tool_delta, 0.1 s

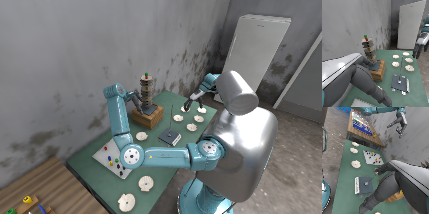R 255 630 808, 2 99 -12, -96 -1 -27, 96, tips 15 -12 123, 24 105 124, 6 106 125. L -92 510 660, 50 87 5, 10 0 -99, 72, tips 15 12 123, 16 -106 124, 6 -44 75. Base. Camera 930, 2 61 79, 100 -4 0

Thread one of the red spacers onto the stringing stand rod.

R499499500500500500500t500500500i500500500m500500500 L502499500500500500499t500500500i500500500m500500499 B498521506
